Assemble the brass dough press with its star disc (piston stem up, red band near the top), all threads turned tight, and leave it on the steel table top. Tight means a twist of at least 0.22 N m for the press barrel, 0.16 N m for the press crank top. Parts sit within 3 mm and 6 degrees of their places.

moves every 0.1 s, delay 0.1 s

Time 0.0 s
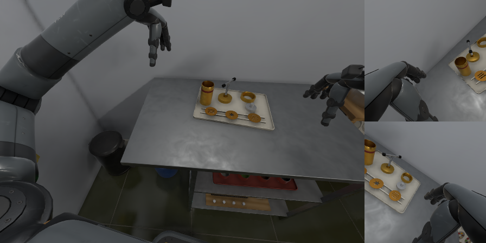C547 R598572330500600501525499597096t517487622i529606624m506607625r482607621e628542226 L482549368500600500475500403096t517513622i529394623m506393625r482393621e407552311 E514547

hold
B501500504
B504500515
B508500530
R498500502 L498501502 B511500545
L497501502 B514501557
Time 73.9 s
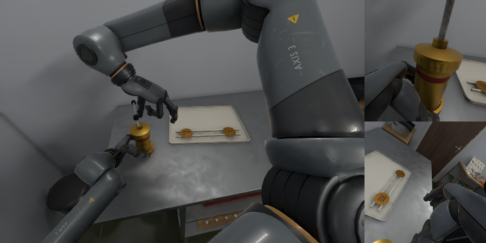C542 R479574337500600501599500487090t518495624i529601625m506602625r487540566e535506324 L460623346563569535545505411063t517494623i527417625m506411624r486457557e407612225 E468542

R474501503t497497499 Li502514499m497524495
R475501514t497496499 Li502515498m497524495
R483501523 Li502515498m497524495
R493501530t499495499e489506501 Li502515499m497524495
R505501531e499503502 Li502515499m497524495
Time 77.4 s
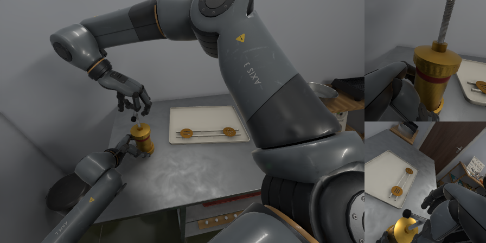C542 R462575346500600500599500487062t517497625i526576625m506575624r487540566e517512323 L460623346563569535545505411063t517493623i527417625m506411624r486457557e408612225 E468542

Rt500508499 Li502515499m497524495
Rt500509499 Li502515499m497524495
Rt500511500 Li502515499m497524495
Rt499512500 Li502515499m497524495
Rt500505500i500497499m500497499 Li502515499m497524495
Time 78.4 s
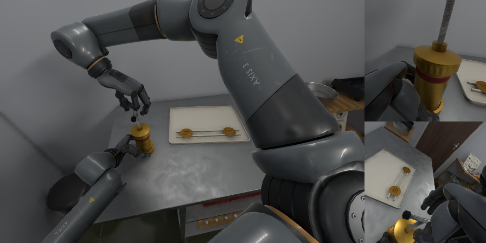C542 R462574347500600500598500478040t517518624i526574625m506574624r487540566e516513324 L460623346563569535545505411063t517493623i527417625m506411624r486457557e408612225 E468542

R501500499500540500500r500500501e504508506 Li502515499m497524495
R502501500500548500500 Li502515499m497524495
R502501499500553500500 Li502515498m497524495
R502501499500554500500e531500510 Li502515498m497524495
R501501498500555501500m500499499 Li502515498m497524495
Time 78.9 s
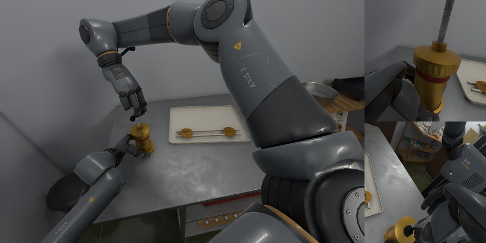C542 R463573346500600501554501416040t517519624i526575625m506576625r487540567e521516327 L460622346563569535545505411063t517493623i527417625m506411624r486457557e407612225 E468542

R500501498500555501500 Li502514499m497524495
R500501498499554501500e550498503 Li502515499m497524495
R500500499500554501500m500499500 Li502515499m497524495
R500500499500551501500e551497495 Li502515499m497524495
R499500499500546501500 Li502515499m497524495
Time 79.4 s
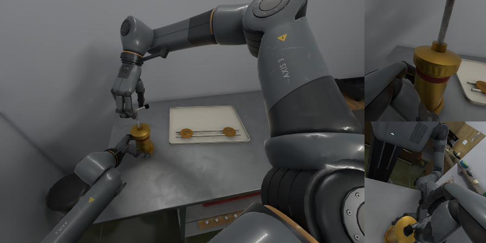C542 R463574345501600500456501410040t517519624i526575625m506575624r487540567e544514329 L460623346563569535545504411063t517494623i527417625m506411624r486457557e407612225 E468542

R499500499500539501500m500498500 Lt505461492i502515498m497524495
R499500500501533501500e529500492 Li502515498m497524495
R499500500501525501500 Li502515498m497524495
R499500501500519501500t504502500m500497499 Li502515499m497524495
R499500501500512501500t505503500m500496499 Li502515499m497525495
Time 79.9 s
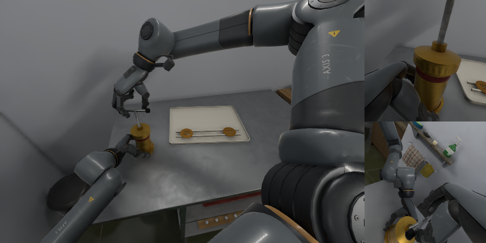C542 R462574344501600500409500457042t513517623i526575625m506576625r487540567e561513325 L460623346563569535544504411063t517493623i527417625m506410624r486457557e407612225 E468542

R499500501500506500500t507504500 Lt505462493i502516499m497525495
Rt509504500 Li502516499m497526495
Rt510505500m500496499 Li502516499m497526495
Rt510505500m500495499 Li502516499m497526495
R501500501500499500500t511506500 Li502516498m497526495
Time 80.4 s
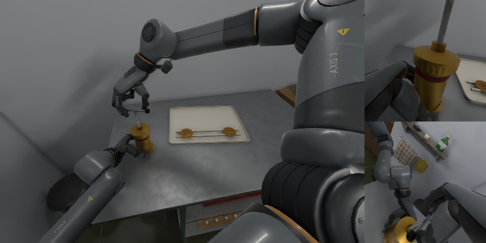C542 R462574344500600500406500466043t512517623i526575625m506576625r487540567e563512324 L460623346564569534544504410063t515492623i527417625m506410625r486457557e407611225 E468542

R500500501500495500500t511506500 Lt507463493i502516498m497526495
R500501501500489500500t511506500 Li502516498m497526495
R500501501500483500500m500494499 Li502516499m497526495
R500500501500480500500t507506500 Lt507462493i502516499m497526495
R500500500500479500500 Lt507464494i501515499m497525495
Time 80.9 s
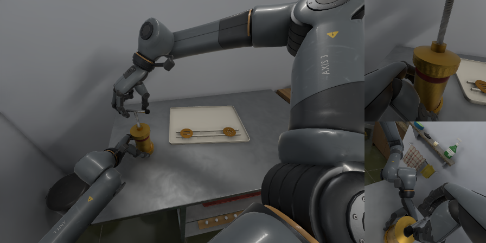C542 R462574344500600500414500449040t520519624i526575625m506575625r487540567e560514326 L460623346563569534544504410063t516493623i527417625m506410625r486457557e407612225 E468542

R500496499499485500500 L501501501t503482499i501507500m499512499
R500490500t500504499i500499500m500499499 L501500501499498499500t499500500i500500499m500500501
R503481499t498496499i500505500m500508500 L501499500t499500500i500499500m500499500
R507472498t495487500i501511500m500515501 Lt500501500i500498500m500498500
R519470495t494480500i501516500m500519501 Lt500501500i500497501m500498500
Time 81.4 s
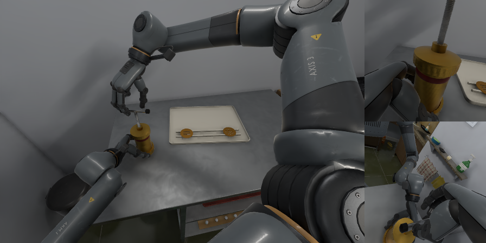C542 R462569344500600500427500432035t523523623i526575625m506572624r487540567e556514327 L460623346563569535545504411067t515495623i527416625m506409625r486457557e408612225 E468542

R533473491 Lt501502500i500496500m500497500
R539479489t497490500 Lt501509500i501490500m500491500r500502504
R537483490t499496500 Lt501512500i502484499m500487500r500502506
R527487493m500501500 L498497499t501513499i502484498m500489499r500502507
R518491495 L492492496t501507499i501493499r500501505
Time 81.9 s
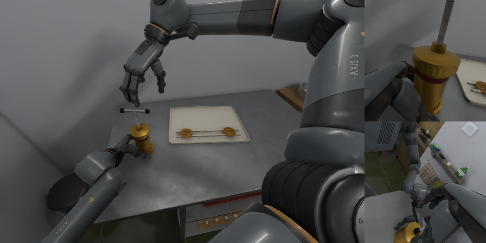C542 R478556340500600500427500432072t517502624i528591625m506591625r487540567e571513321 L460623346563569535546504411085t516504624i528405625m506399625r487459560e407612225 E468542

R510496497 L487487493i500497500r500500504
L484484491e485490493
L482481489m500502500r500500502e482488491
L482479488m500503500e483488489
L479474484e482486486
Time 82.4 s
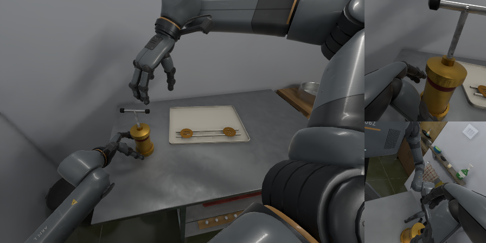C542 R484554338500600500427500432073t517502624i528591625m506591625r487540567e575514319 L454615342563569535546504411096t517511623i529396624m506394624r487459566e401608221 E468542

L476469478e479482481
L475467476e479480479
R500499499 L478469478500500500500e481480480
L482476483e486484484
L488484488
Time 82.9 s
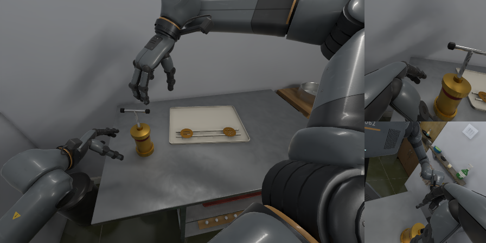C542 R483554338500600500427500432073t517502624i528591625m506591625r487540567e575514319 L442600331563569536546504411096t517511623i529396624m506396624r487460567e391599212 E468542

L493491494
L497496498
hold
hold
R500500500
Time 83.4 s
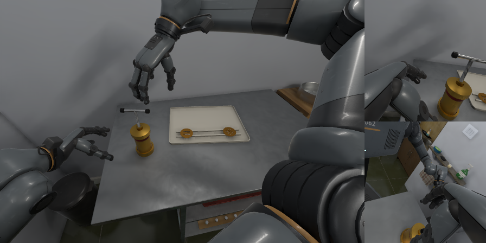C542 R484554338500600500427500432073t517502624i528591625m506591625r487540567e575514319 L438595327563569535546504411096t517511623i529396624m506396624r487460567e389596208 E468542

hold
hold
hold
hold
hold
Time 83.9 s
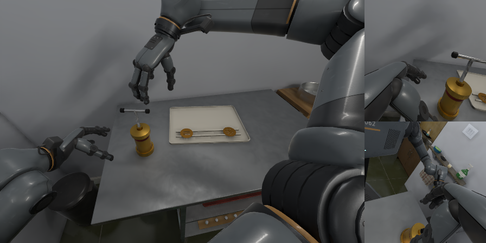C542 R483554338500600500427500432073t517502624i528591625m506591625r487540567e575514319 L438595327563569535546504411096t517511623i529396624m506396624r487460567e389596208 E468542

hold
hold
hold
hold
hold
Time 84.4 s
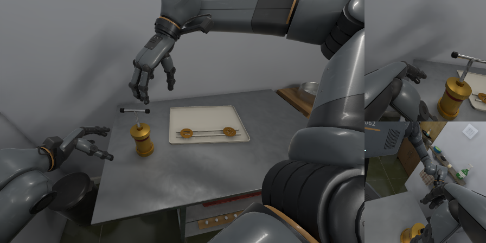C542 R483554338500600500427500432073t517502624i528591625m506591625r487540567e575514319 L438595327563569535546504411096t517511623i529396624m506396624r487460567e389596208 E468542

done
